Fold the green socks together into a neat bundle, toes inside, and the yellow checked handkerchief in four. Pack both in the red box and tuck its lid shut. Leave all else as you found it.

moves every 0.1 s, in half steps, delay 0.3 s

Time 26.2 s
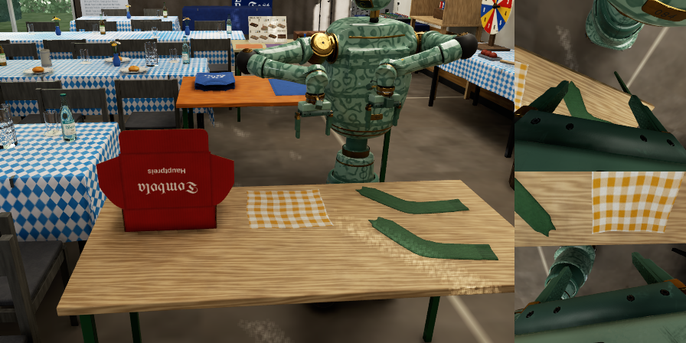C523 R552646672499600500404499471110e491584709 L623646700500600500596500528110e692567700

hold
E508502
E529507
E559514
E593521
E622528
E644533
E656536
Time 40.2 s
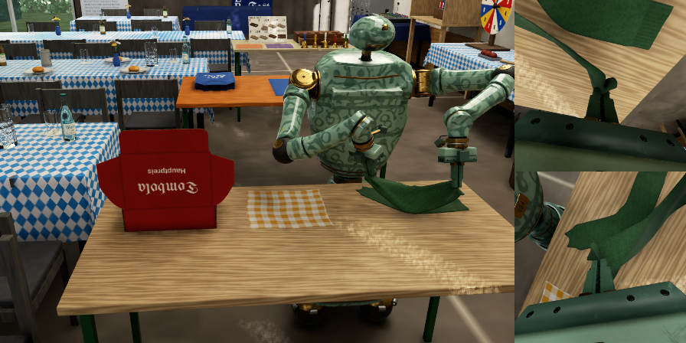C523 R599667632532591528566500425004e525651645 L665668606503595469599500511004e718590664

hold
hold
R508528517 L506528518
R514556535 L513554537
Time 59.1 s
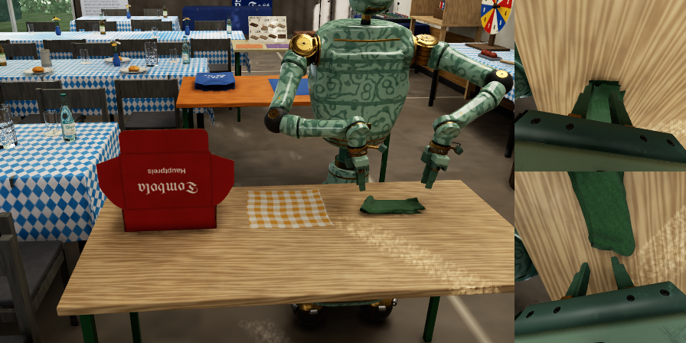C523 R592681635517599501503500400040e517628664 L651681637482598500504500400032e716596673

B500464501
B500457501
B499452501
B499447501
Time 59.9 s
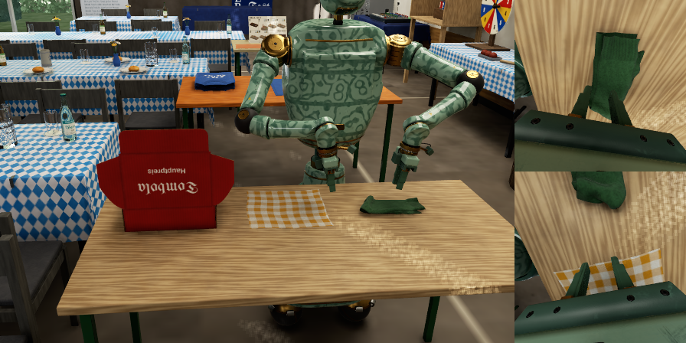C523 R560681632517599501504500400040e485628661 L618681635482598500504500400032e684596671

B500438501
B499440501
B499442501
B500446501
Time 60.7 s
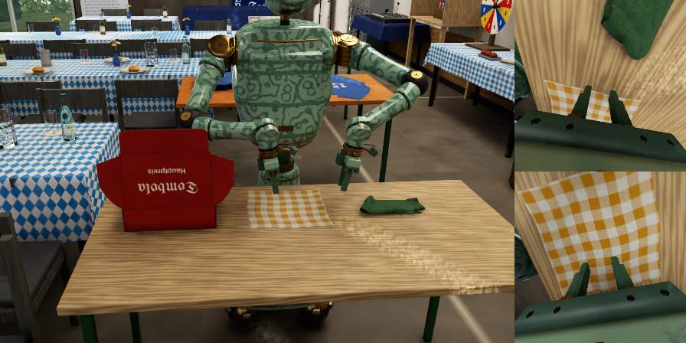C523 R511681628517599501504500400040e437628657 L570681631483598500505500400032e635596667

B500480500
B500488500
hold
hold
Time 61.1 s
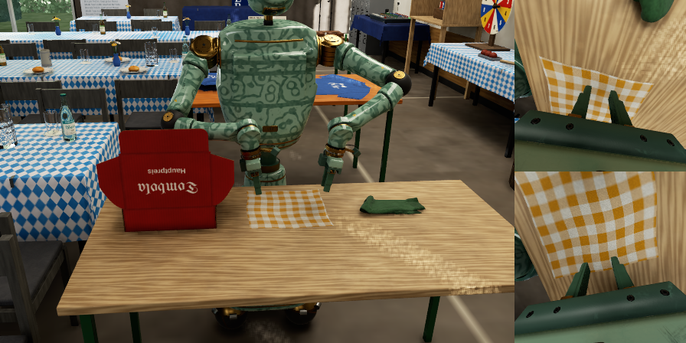C523 R499681627517599501505500400040e425629655 L558681630483598500505500400032e623596666

hold
hold
hold
R498522501 L496522499500500500508
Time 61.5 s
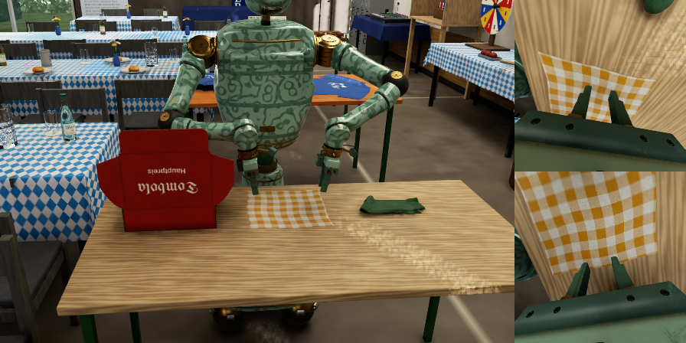C523 R499681627517599501505500400040e424629655 L557681630482598499505500400032e622596666

R499544502 L494546498
R499556502 L492558500500502500500
R498552499 L490554497
R498546501 L492548498
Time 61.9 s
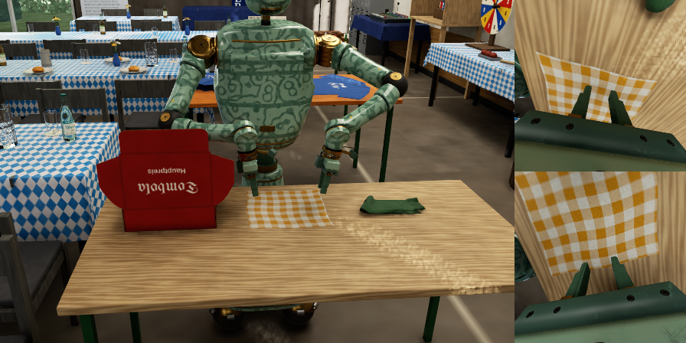C523 R498686627517599501505500400040e424630657 L556686630482598500505501400040e620599665

R498540499499502498500 L496540499498500499500
R500534500 L500532500
R500526500500500500500 L499526502
R499514502 L500514500
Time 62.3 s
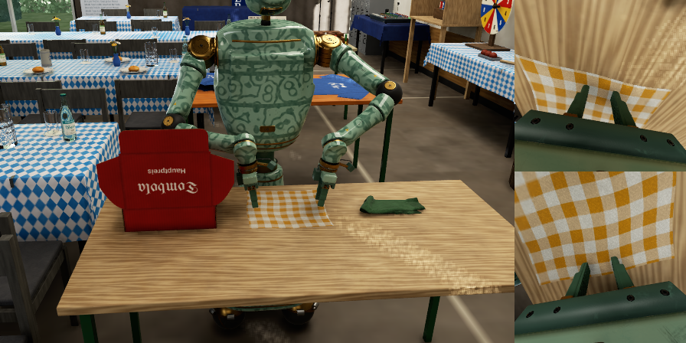C523 R498696627517598501504500400040e426634660 L555696629482598500504500400040e616605665

hold
hold
R498508501500500500490 L499508502500500500490
R498508501500500500490 L499506502500500500490
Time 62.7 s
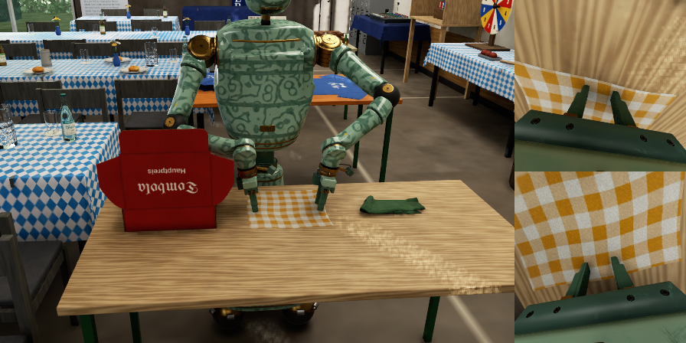C523 R498698626517598501504500400040e426634660 L555698629483598499504500400040e615606665

R498508501500500500490 L501506502502500501490
R498508501500500500490 L499506502502500501490
R498508501500500500490 L502506501500500500490
R498508501502500501490 L502506501500500500490
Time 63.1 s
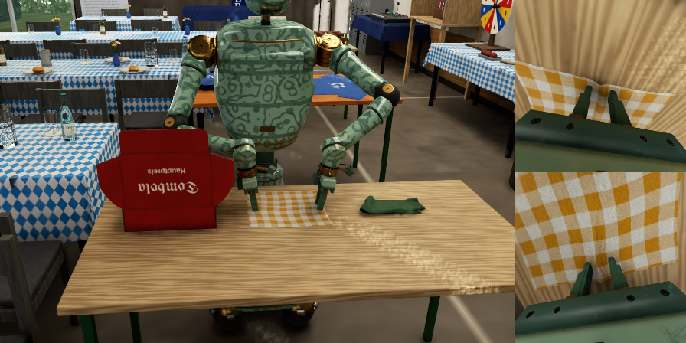C523 R498698627518598500504500400026e426634660 L555698629483598499504500400021e616606665

R498508499502500501492 L502506501500500500494
R498508499499500502494 L502506501501500498494
L501506502
hold
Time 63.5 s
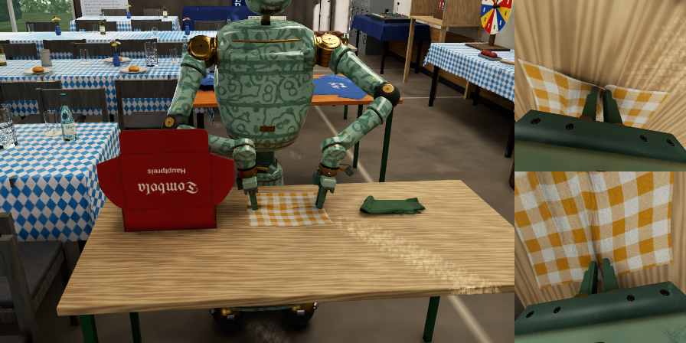C523 R498698627518598501505500400009e426634660 L555698629482598499504500400004e616606665

hold
R498478499 L501478502
R498450501 L501450504502500501500
R498428506502500499500 L498428508502498501495
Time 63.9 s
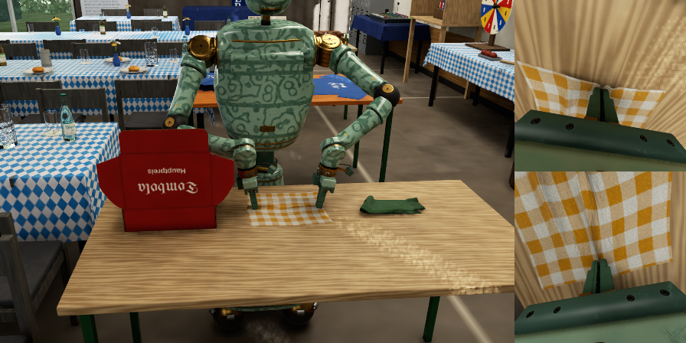C523 R498698627518598500505499400003e426634660 L555698629483599499504499400004e615606665

R498422516506498500500 L498422520504498501500
R498422531510496501500 L495422540510496501500
R498424545516494502500 L496424559516494502500
R496428559520492503500 L494428575520492502500e525454509
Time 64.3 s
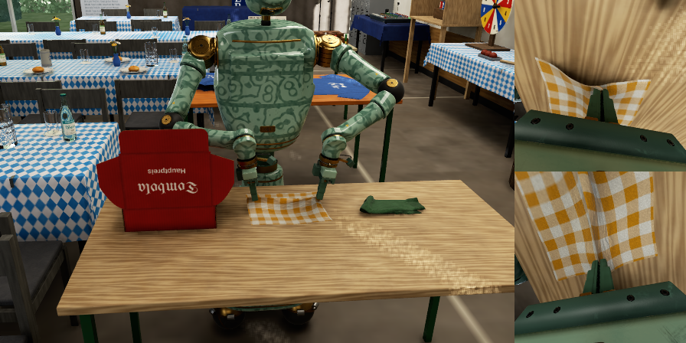C523 R498686628518598502505501400002e423630657 L554686631483598500505501400002e620599665

R496428567522490502500 L493430585524490503500
R495430571524490503500 L491430591526490503500
R494434565522490502500 L493434585524492503500
R496458543516492502500 L495458555
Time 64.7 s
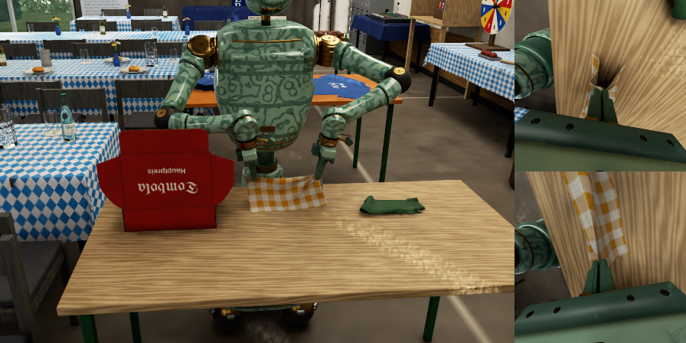C523 R497669641516597517511515402002e420623652 L553669647481597513512515402002e626590668

R499482518 L498484522508498500500
R499498504
hold
hold
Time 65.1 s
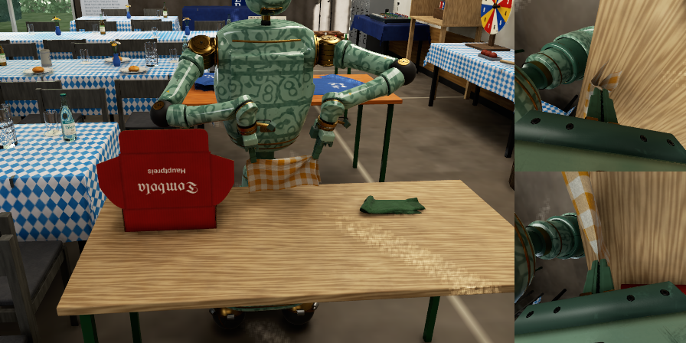C523 R497661648514596526515524404002e419618648 L553661657479596521514524404002e628586670

hold
L499500502
hold
L499498502
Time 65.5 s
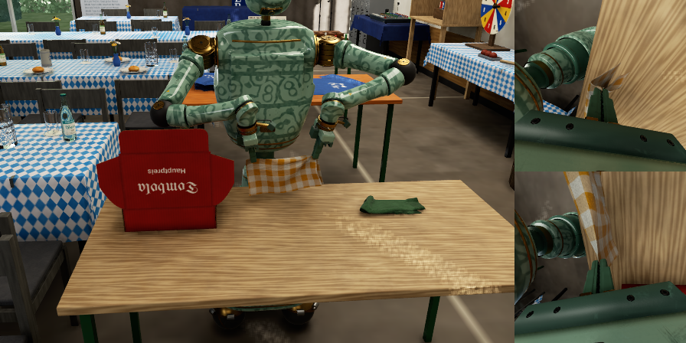C523 R497661648514596526515524404002e419618648 L553661656479595521514525404002e628586670

hold
hold
hold
hold
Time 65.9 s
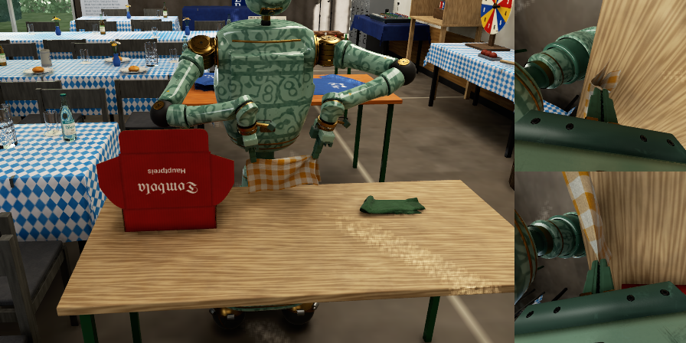C523 R497661648514596526515524404002e419618648 L553661657479595521514525404002e628586670

hold
hold
hold
hold
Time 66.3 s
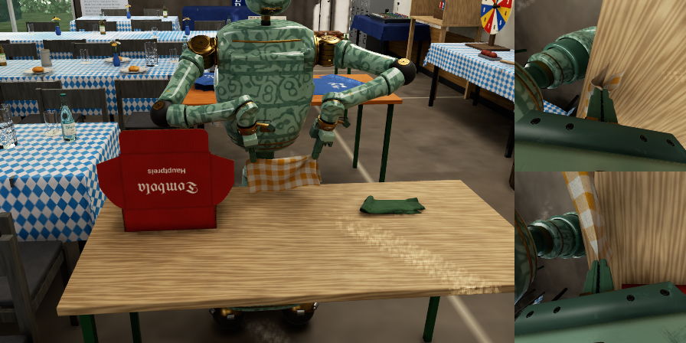C523 R497661648514596526515524404002e419618648 L553661657479595521514525404002e628586670

hold
hold
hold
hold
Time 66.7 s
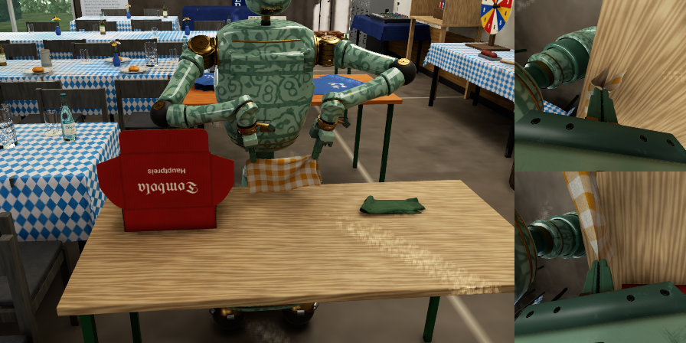C523 R497661648514596526515524404002e419618648 L553661657479595521514525404002e628586670

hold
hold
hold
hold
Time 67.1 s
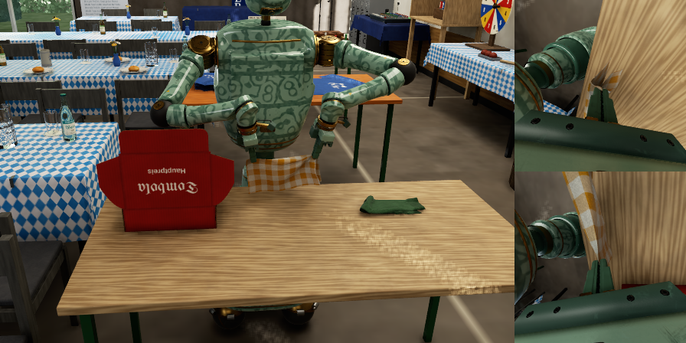C523 R497661648514596526515524404002e419618648 L553661657479595521514525404002e628586670

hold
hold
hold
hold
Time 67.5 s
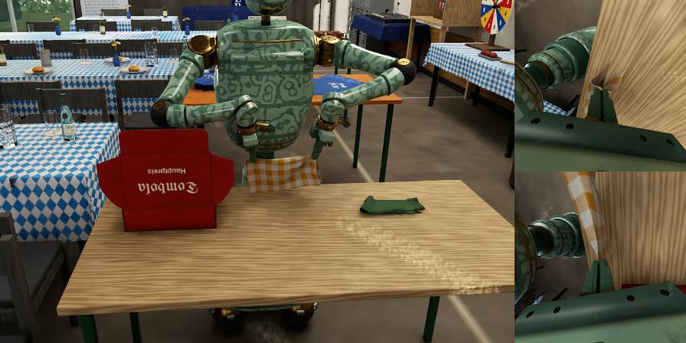C523 R497661648514596526515524404002e419618648 L553661657479595521514525404002e628586670

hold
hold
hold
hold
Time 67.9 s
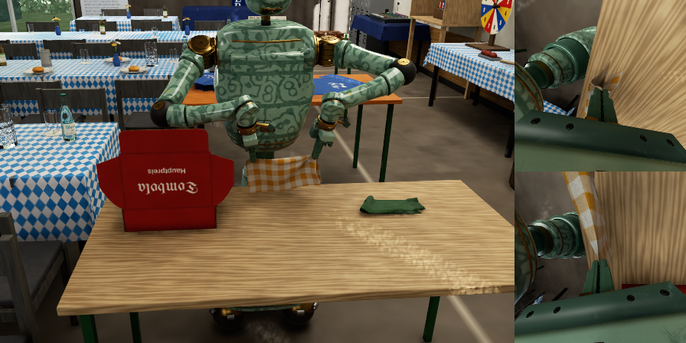C523 R497661648514596526515524404002e419618648 L553661657479595521514525404002e628586670

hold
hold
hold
R503532490e506524514 L503532490
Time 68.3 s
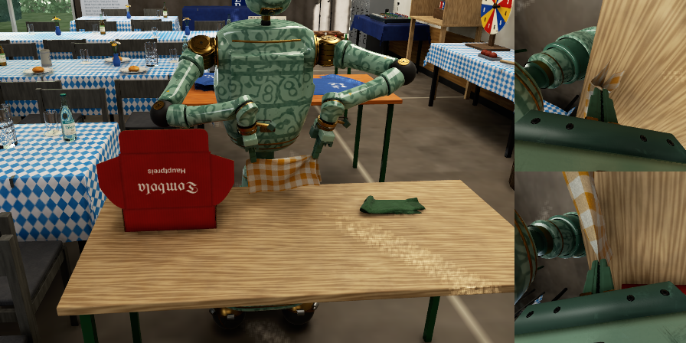C523 R497661648514596526515524404002e419618648 L553661657479595521514525404002e628586670

R504562476e514540525 L504562476
R505570458 L507572458
R507562444 L508562442
R509558436 L509556436
R509556436 L510554434
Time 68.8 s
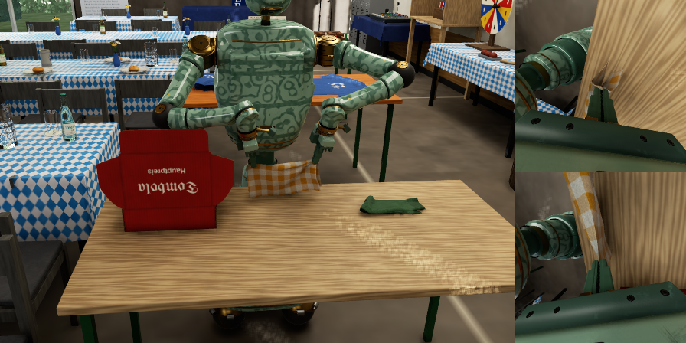C523 R497671643513595527515525404002e422624651 L553671652479595522514525404002e626591668

R509550438 L511550439
R509546444 L509546444
R508544448 L508544448
R508544450 L508542450
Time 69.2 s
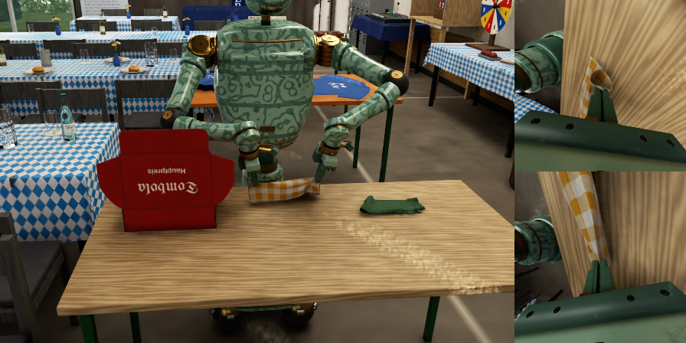C523 R499683630513595527515525404002e430627651 L555683639479595522514525404002e620598664

R508542450 L508540450
R507538454 L507538454
R506524471 L506524472
L501508490
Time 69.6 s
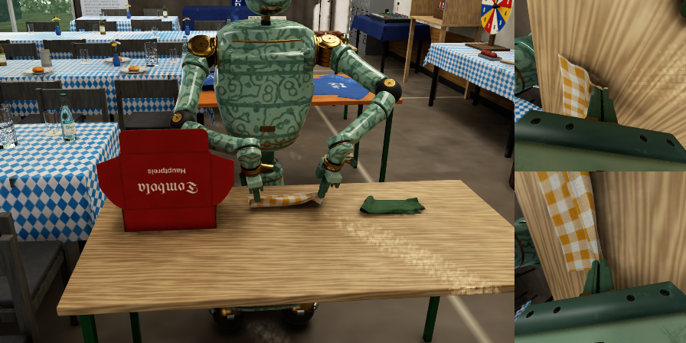C523 R501692620513595527515525404002e439628650 L557692628479595522514525404002e613604661

hold
L499498502
hold
hold
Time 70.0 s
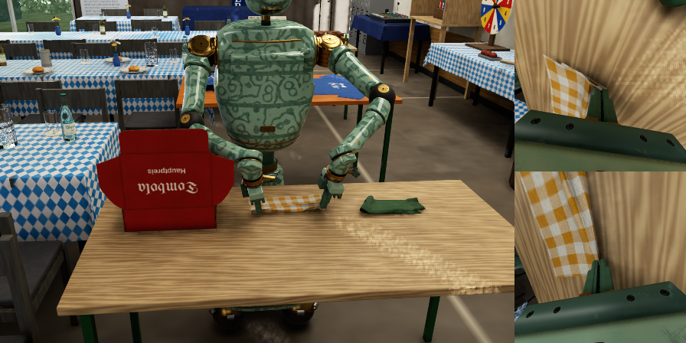C523 R502695616514595527515525404002e443628650 L557696624479595521514525404002e610606660

R498500499 L500498500
R499500498
hold
hold
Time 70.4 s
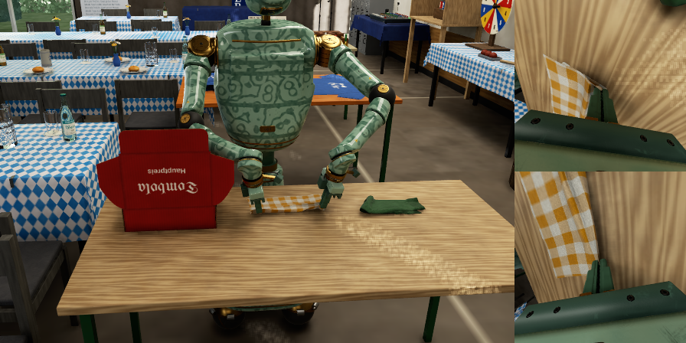C523 R502695616514596526515524404002e443628650 L557695624479595521514525404002e610606660

hold
R502498494500500500526 L502500494500500500526
R501500488 L502500486
R502500486 L502500484
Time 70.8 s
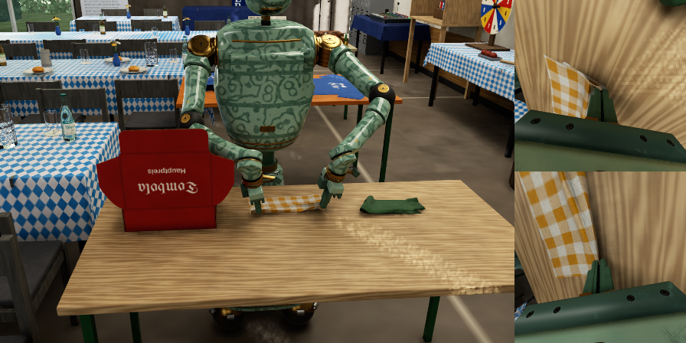C523 R501696615514596526515524404002e443628650 L557695624479595521514525404002e610606660

R502494486500502500500 L502496486
R504464487498506501500 L500464484499506502500
R508434494498516501500 L497434481498516506500e508462488
R511442513495538505500 L488440484497536510500
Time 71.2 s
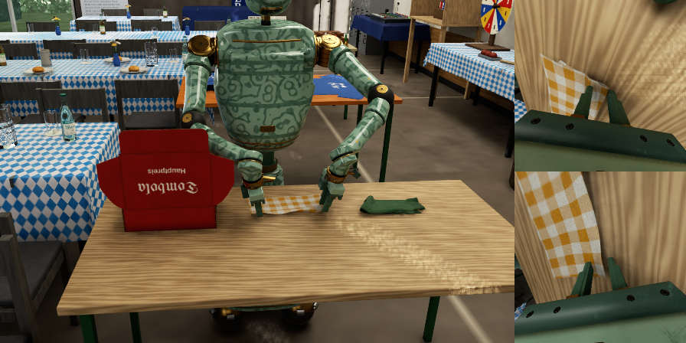C523 R502695613514595526514524404028e445627648 L558695621479595522514525404028e608606659

R515468537494558507500 L481466495498554514500
R517486550493566509500 L475484501500566516500
R516490554493568509500e468522524 L475488501499568518500
R516492554492570508500 L477490502499566518500
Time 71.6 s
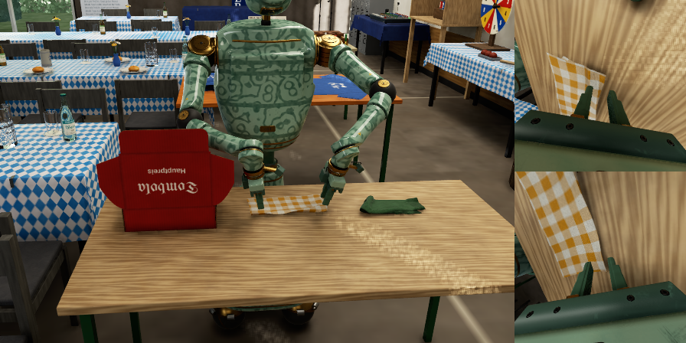C523 R504685615516597519489521403028e438626648 L556685618479594525490524403028e607601657

R515494552492570508500 L477490502497566518500
R517494550493568509500 L473490501497566518500
R524496548493570509500 L468494504499568518500
R541500538492570508500 L454500508499566518500
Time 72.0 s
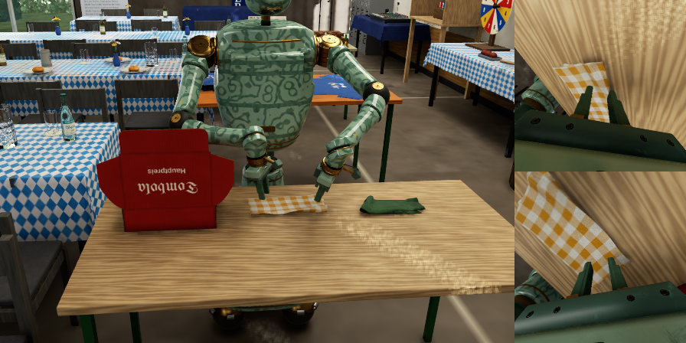C523 R507683625517598506448514416028e433630653 L552683618481592534448520417028e601604654

R558506529492570508500 L437506511497566518500
R578512519492570508500 L417514514497568518500e419516484
R584516513493564509500 L412516517497562518500e414516487
R556510507495540505500 L440510513499540510500
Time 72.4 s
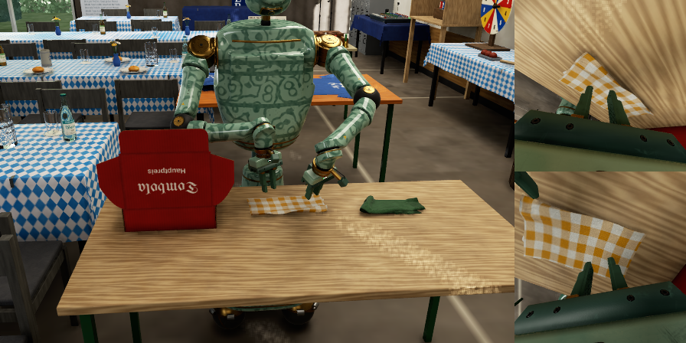C523 R514683633511599493413506450028e440633654 L543682619487590541413510451028e590607651

R522502504498516501500
hold
hold
R498524501500504500534 L499524502499502502534
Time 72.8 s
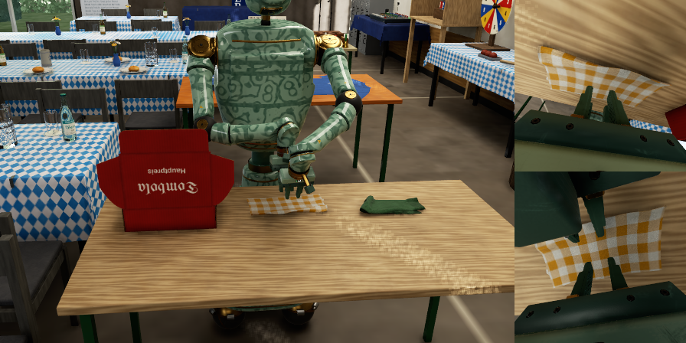C523 R527686635502599486401500485028e456634656 L529685622494590544401500486028e577609649

R499546504500506500500 L497546503499506502500
R499552504500506500500 L495552505
R499542502 L496544501498502499500
R499534502 L499536502
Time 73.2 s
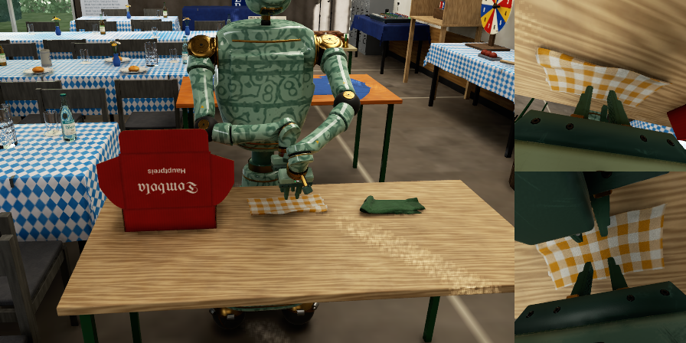C523 R527689636501599486401500487045e456636658 L529688622494590544401500487042e575612650

R499526502 L499528502
R499516502 L500514500
hold
L500504500
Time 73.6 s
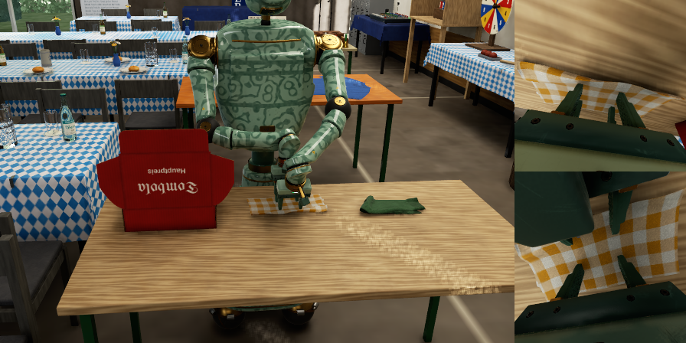C523 R527698636501599486401500489062e457637660 L529697623495590544401500489062e569616652

hold
hold
R498506501500500500490 L500504500500500500490
R498506501500500500490 L500506500500500500490
R498508501502500501490 L500506500500500500490
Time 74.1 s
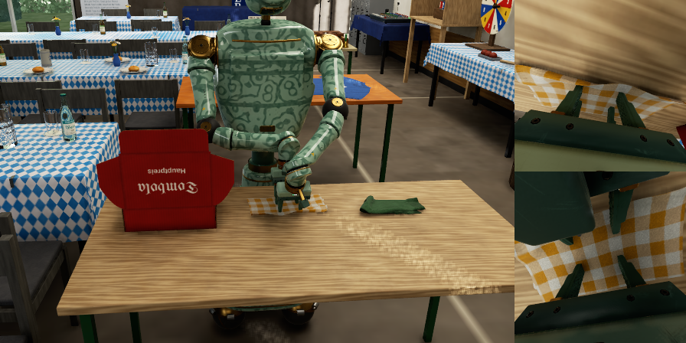C523 R527698636502599486401500489062e456637660 L528698623495590543401500489061e568616652

R499508502502500501490 L501506502500500500490
R499508502500500500490 L501506502500500500490
R498506501500500500490 L501506502500500500490
R498508501502500501490 L501506502500500500490
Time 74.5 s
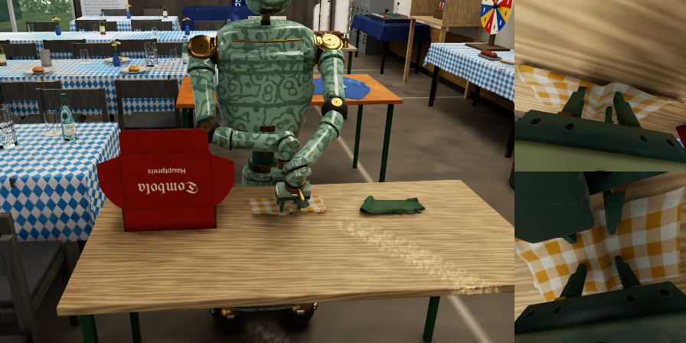C523 R527698636502599486401500489053e456637660 L528698622495590544401500489042e568616652

R498508499502500501490 L502506501500500500490
R498506499500500500490 L502506501500500500490
R498506501500500500490 L502506501500500500490
R498508501500500500490 L501506502501500498490
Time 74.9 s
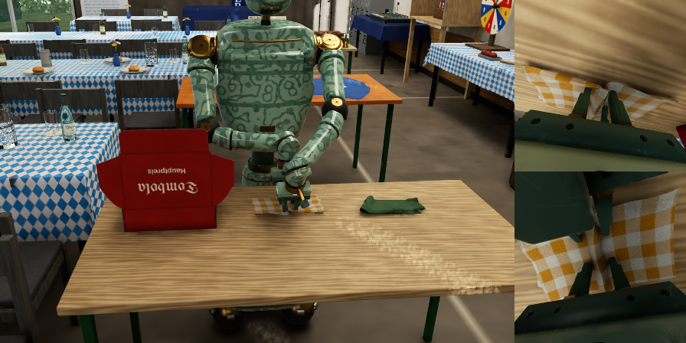C523 R527698636502599486401500489026e456637660 L528698622495590544401500489023e568616652

R498508501500502500492 L501506502501500498493
R498508501500502500493 L501506502500500500493
hold
R498508501501500502500
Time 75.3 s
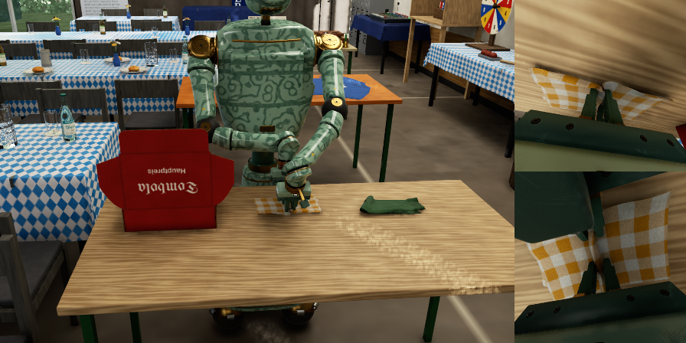C523 R527698636502599486401501489009e456637660 L528698622495590544401500489007e567616652

hold
hold
L502506501499500498490
R498504501 L502502501
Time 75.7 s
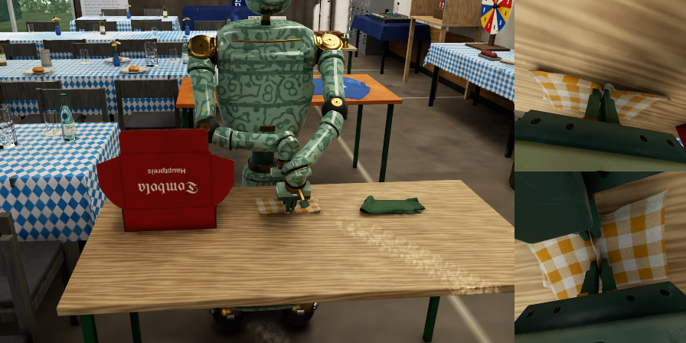C523 R527698636502599486401500489007e456637660 L528698622495590544401500489006e568616652

R498484501 L502482501
R500458500 L502456501500500500500
R502434501500498500495 L502434501
R500424500 L502424501e544458483
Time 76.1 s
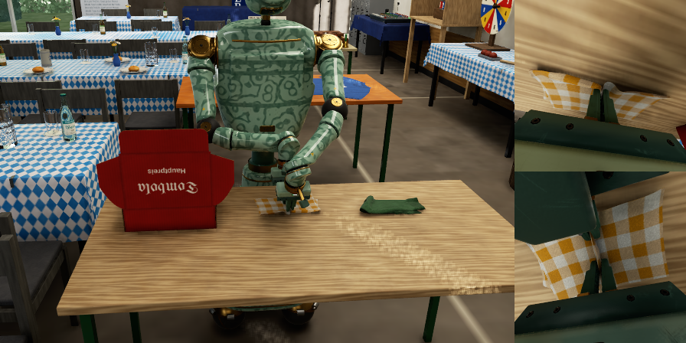C523 R527697636501599486401500489005e456637660 L528697623495590544401500489003e569616652

R498416499500498500500 L502414501502498501500e541450480
R501410498500496500500 L502406499502496501500
R501406498 L504404499502496501500
R501410498502496501500 L504408499
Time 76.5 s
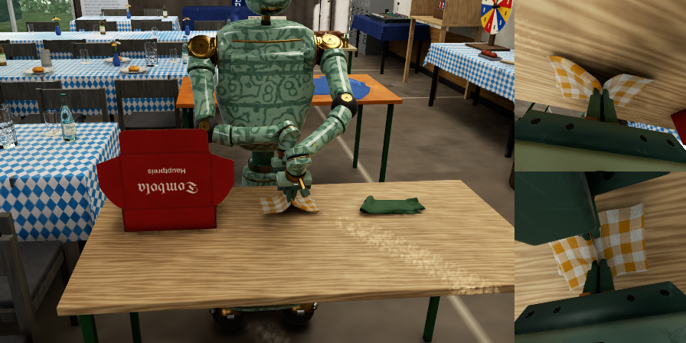C523 R527685636502599486401500488003e455635657 L528684622495590543401500488003e579608648

R500442500 L502440499502498499500
R500478500
R500498500499500502500
hold
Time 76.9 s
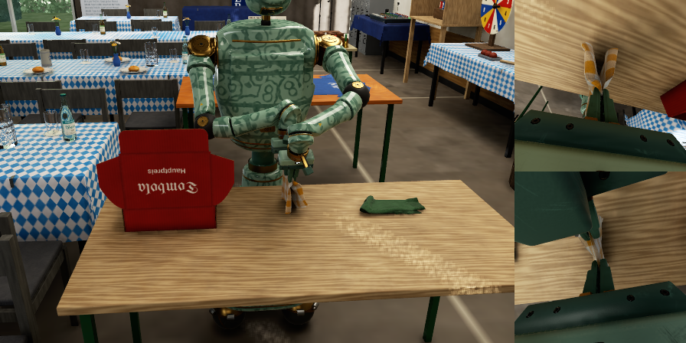C523 R527666635503599486401501485003e456628650 L529665622493590543401500486003e585598646

hold
L499498502
hold
R498502501
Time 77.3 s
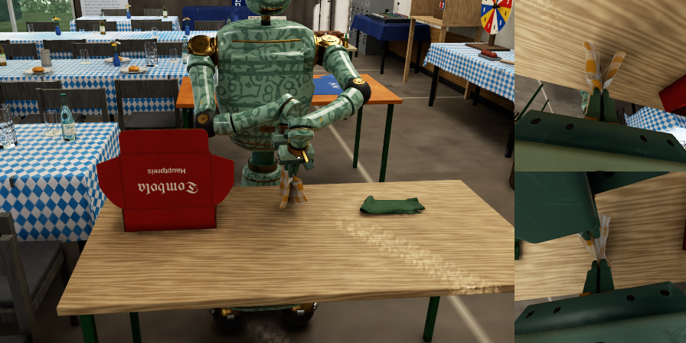C523 R527665635502599486401500485003e457628650 L529664622494590544401500485003e585598646

hold
hold
R499500502
hold
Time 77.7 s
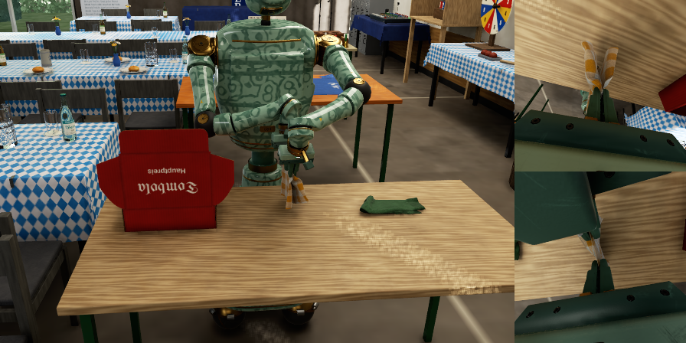C523 R527665635502599486401500485003e456628650 L529664622494590544401500485003e585598646

hold
hold
hold
hold
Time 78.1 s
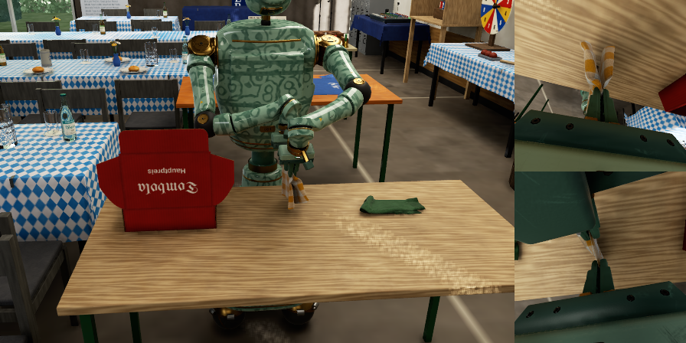C523 R527665635502599486401500485003e456628650 L529664622494590544401500485003e585598646

hold
hold
hold
hold
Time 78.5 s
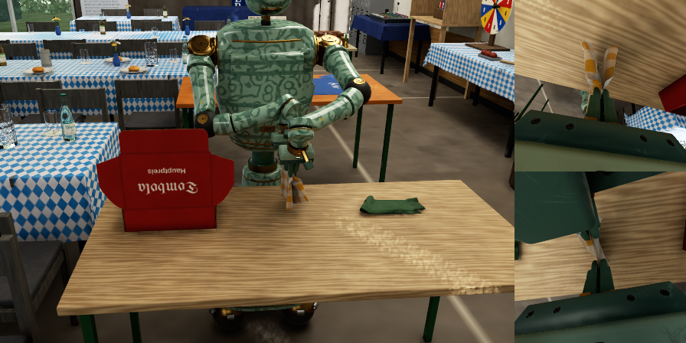C523 R527665635502599486401500485003e456628650 L529664622494590544401500485003e585598646

hold
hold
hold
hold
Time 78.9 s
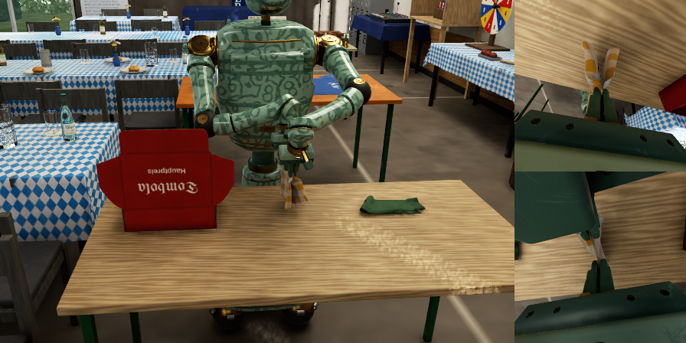C523 R527665635502599486401500485003e456628650 L529664622494590544401500485003e585598646

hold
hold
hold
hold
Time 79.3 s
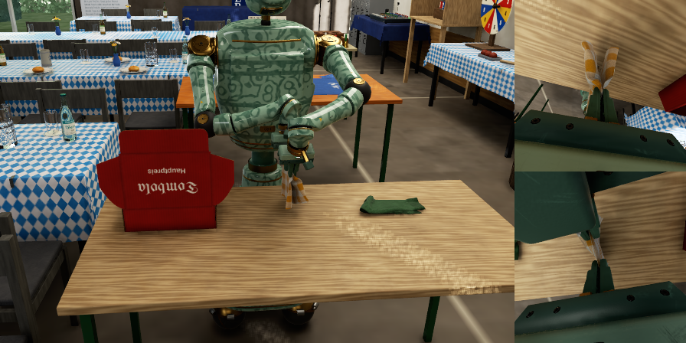C523 R527665635502599486401500485003e456628650 L529664622494590544401500485003e585598646

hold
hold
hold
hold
